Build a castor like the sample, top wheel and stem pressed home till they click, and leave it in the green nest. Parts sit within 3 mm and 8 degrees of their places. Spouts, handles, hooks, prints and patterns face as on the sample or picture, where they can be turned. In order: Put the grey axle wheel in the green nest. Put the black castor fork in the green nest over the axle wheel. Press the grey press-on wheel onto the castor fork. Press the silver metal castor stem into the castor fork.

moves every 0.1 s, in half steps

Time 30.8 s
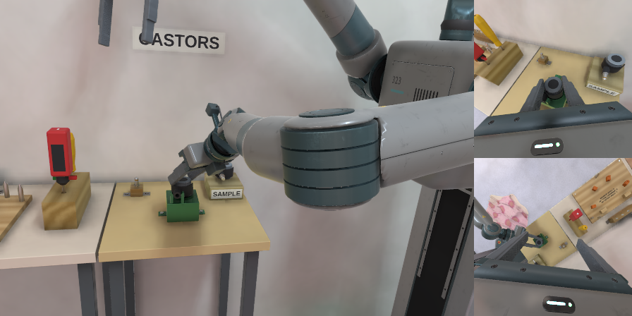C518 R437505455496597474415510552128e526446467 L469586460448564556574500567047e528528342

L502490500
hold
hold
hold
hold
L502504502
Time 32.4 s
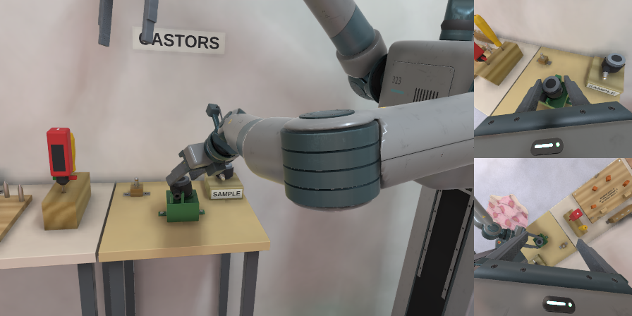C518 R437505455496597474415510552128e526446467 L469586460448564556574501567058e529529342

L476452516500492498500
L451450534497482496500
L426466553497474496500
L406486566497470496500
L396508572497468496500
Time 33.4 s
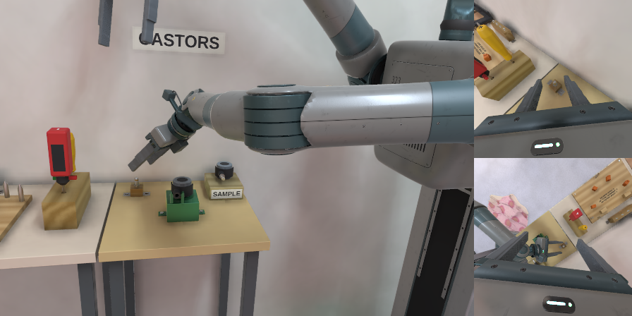C518 R437505456496597474415510552128e526446466 L436586482436569533545499589059e518527385

L471542519498486500500
L487526506
hold
L502502498
hold
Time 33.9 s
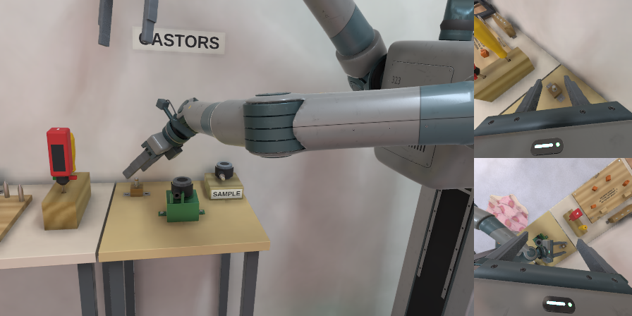C518 R437505455496597474415510552128e526446466 L432592484434570529540500592059e519531393

hold
hold
hold
L504496497
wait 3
L502516498500500500486
L502532498
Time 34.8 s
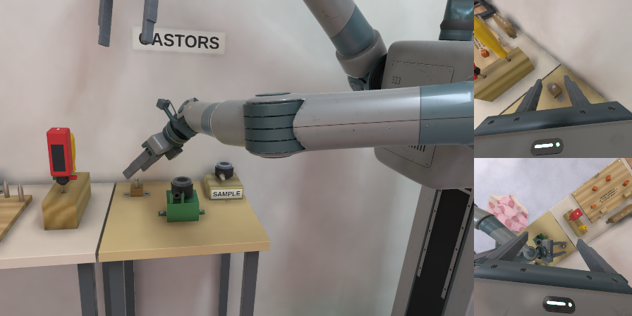C518 R437505456496597474415510552128e526446467 L432593484434570529540500592059e519532392

L502540498
L502532498
hold
hold
L504500499
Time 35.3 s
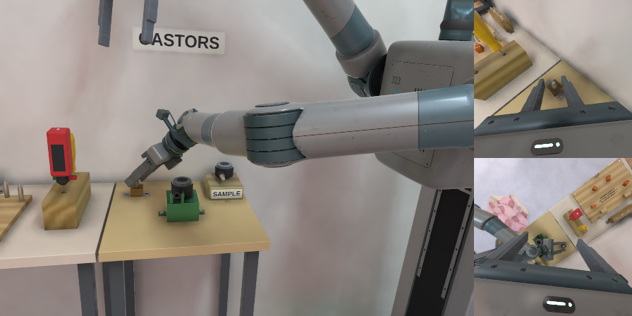C518 R437505456496597474415510552128e526446467 L432599484434570529540500592045e520535393

hold
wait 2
L502498498500500500460
L502498498500500500460
L504496499500500502460
L504496499500500502489
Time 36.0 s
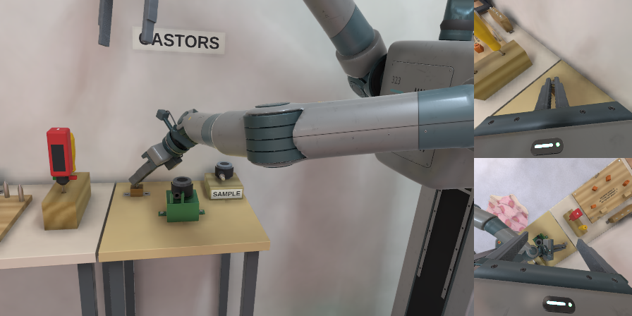C518 R437505456496597474415510552128e526446467 L432599484434570529540500592009e520536393

hold
hold
L502484498
L502460498
L505434495507494495500
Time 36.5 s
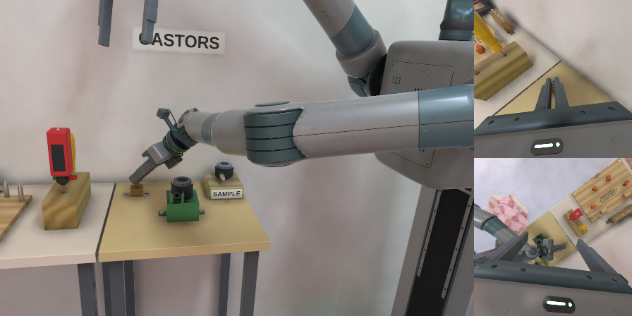C518 R437505456496597474415510552128e526446467 L432597484434569529540500592009e519535393

L510414488522482484500
L519408479534470474500
L528412463543460468500
L538426449547456466500
L544444436551454465500
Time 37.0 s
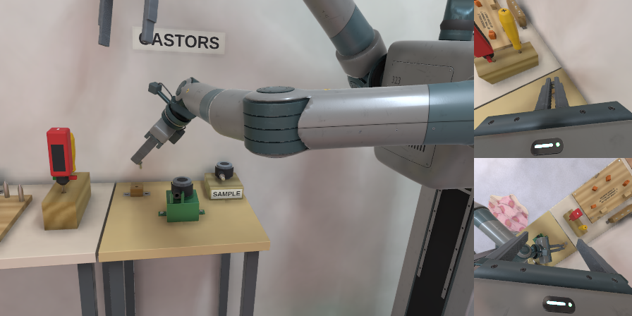C518 R437505456496596474415510552128e526446467 L436580479439573532517473595009e518528383

L551462427551454465500
L554480420551454463500
L558492419551456463500
L558502419551456463500
L558512419551454463500
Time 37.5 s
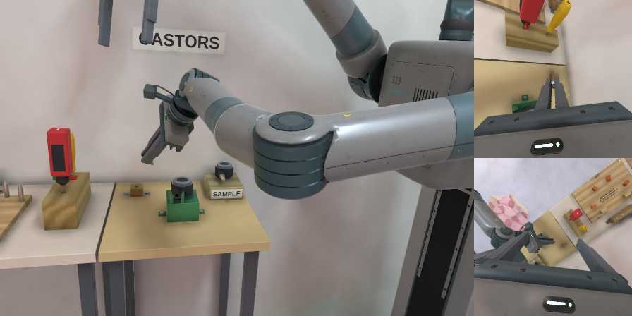C518 R437505455496597474415510552128e526446467 L447575463447574541476441577009e523536361

L556518422551454463500
L556524422551454463500
L554528424551454463500
L555530426551454463500
L553534428551454463500
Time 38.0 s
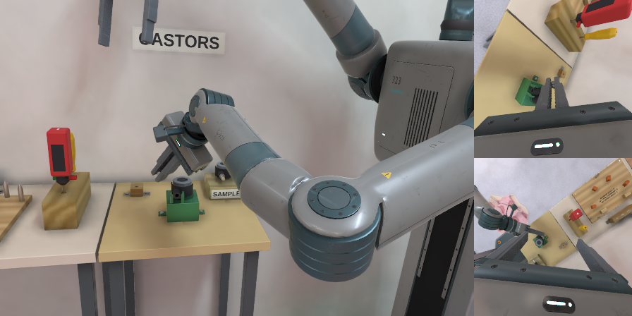C518 R437505455496597474415510552128e526446467 L458581446451571551438431537009e534553342

L554538432551456465500
L552542435549456466500
L550544445545460468500
L542542463538466473500
L533536489527476481500
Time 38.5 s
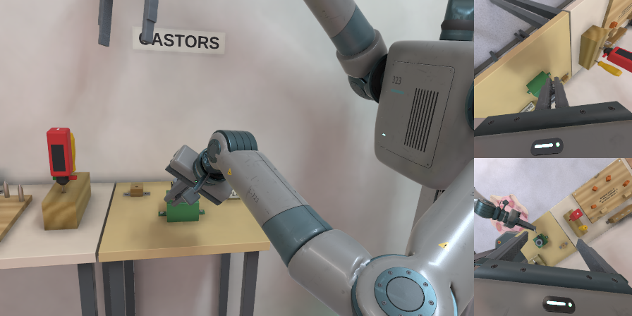C518 R437505455496597474415510552128e526446467 L468590433451564559418444491009e552570329

L517526515516484487500
L506516525
L502506522
hold
hold
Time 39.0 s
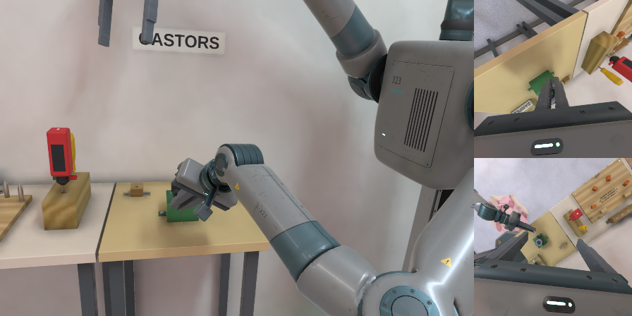C518 R437505455496597474415510552128e526446467 L470593436450562560415450482009e554575331

hold
hold
hold
L501498504
hold
hold
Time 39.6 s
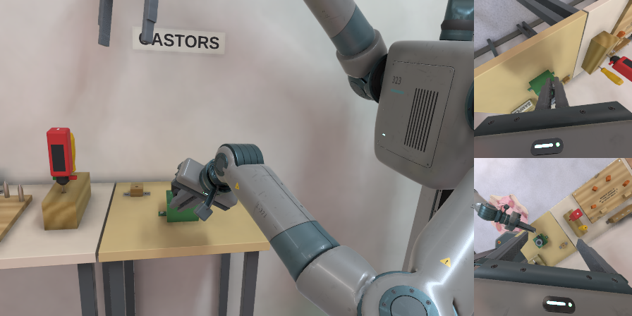C518 R437505455496597474415510552128e526446467 L470593436450562560415450482009e554575331

hold
L500498510502500500500
L499498518
L498498525
L497498529
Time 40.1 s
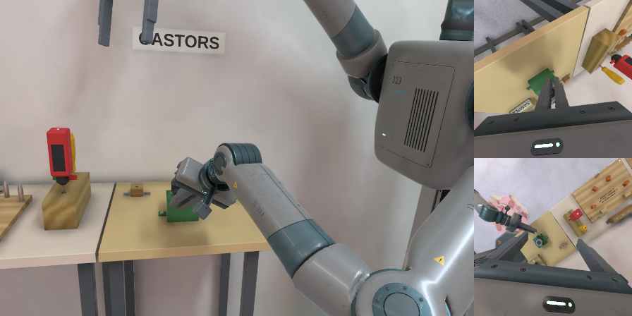C518 R437505455496597474415510552128e526446467 L470593439450562561415450481009e553575333

L497498529
L497498529
hold
hold
L501498506
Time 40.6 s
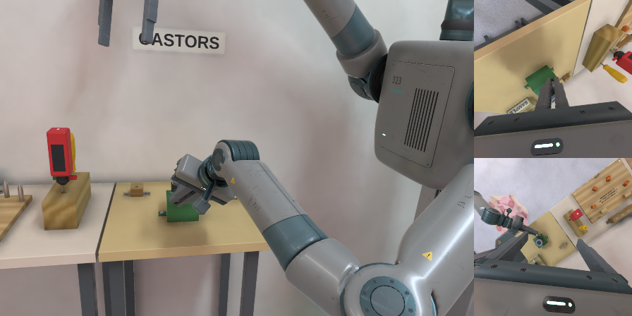C518 R437505455496597474415510552128e526446467 L469593443450562560415450481009e551576337

hold
hold
L499498516
L496498527
L496500535
L495500541
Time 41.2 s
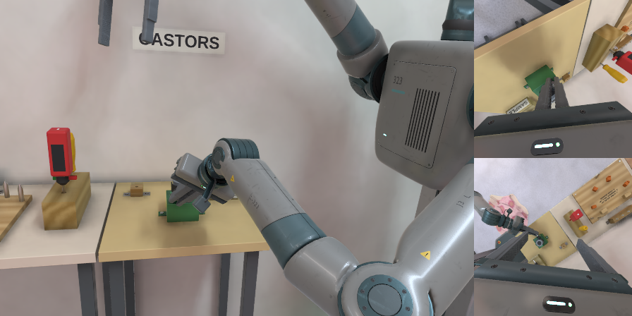C518 R438505454495597474415510552128e526446466 L468593443450562560415450481009e550576338

L493500544
L494500548
L494500548
R500500510
hold
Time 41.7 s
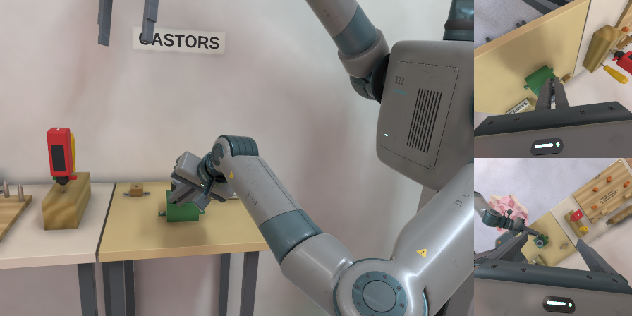C518 R438505454495597475415510552128e525446467 L468593443450564558415450482009e548575339

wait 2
L494498548507502503500
hold
L494498550
hold
L497498543
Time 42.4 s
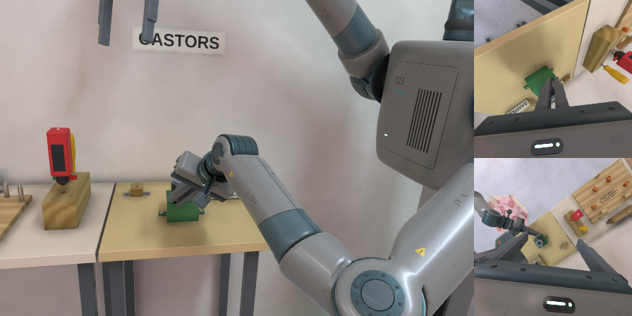C518 R438505454495597475415510552128e525446467 L468593443450564558415450482009e548575340

L499498531
L502498514
L506498497
L509498490
hold
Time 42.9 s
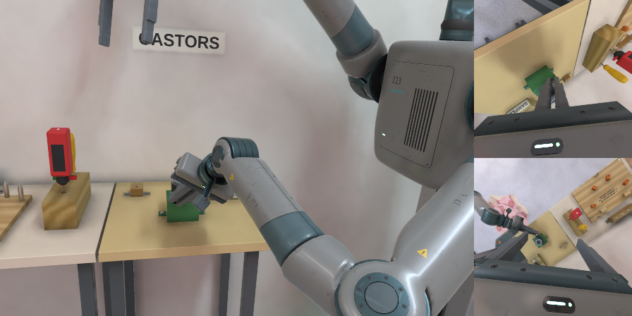C518 R437505456496597474415510552128e526446467 L468593443450563559416450482009e550575337

hold
hold
hold
L504498499
hold
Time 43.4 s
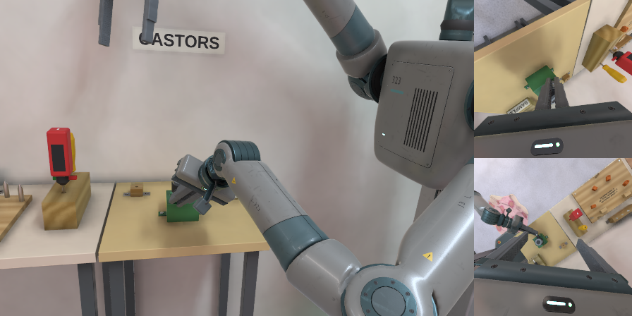C518 R437505455496597474415510552128e526446467 L469593442449562560416450481009e551576336

hold
L504498497500500500540
L504498497500500500540
L504498497500502500540
L502498500500502500513
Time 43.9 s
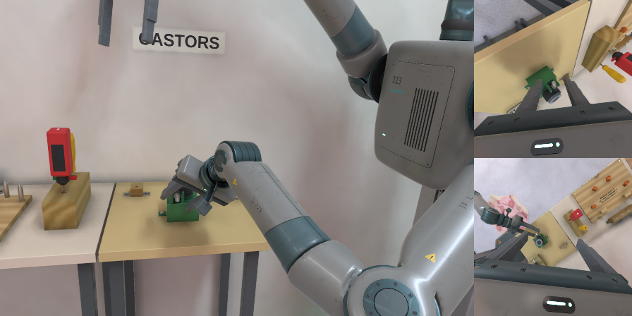C518 R437505455496597474415510552128e526446467 L469593442449562560416450481058e552576336

hold
hold
L507494491
L514488471
L521472454
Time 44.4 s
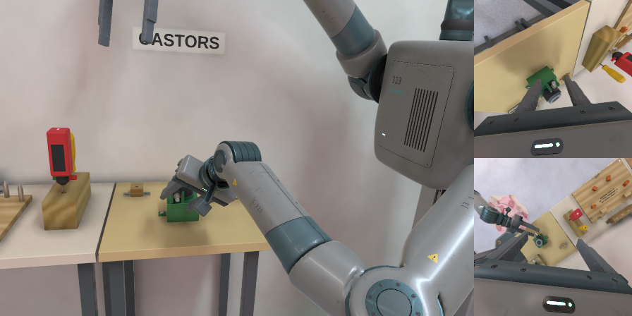C518 R437505455496597474415510552128e526446467 L470593440450562561416450481061e552576334

L529448444
L535426442
L537410439
L536414445
L529430457
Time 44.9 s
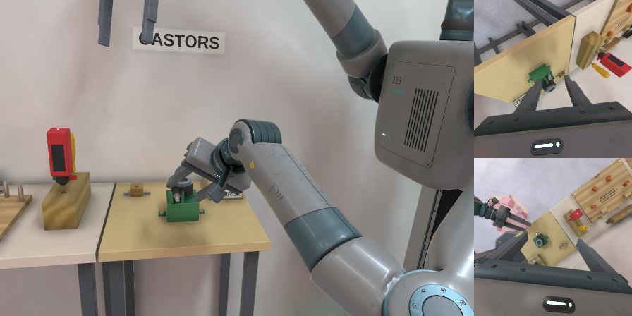C518 R437505455496597474415510552128e526446467 L476578428449561561416450481061e556567322

L522452472
L512474486
hold
hold
hold
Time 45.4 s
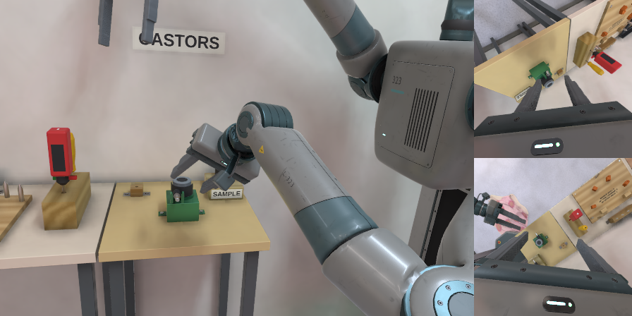C518 R437505455496597474415510552128e526446467 L479572424450562561416450481061e557564319

hold
hold
hold
hold
hold
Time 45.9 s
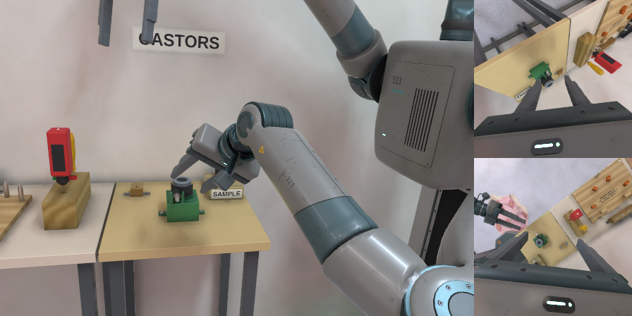C518 R437505455496597474415510552128e526446467 L479572424450562561416450481061e557564319

hold
hold
hold
hold
hold
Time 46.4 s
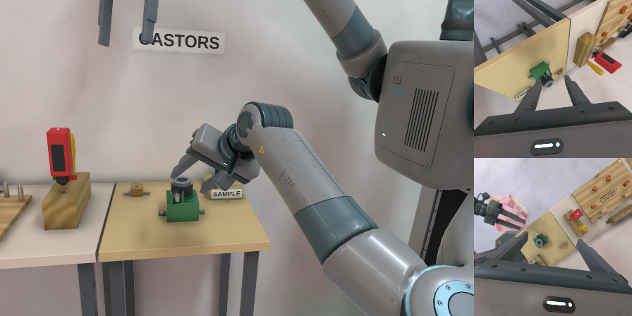C518 R437505455496597474415510552128e526446467 L479572424450562561416450481061e557564319

done
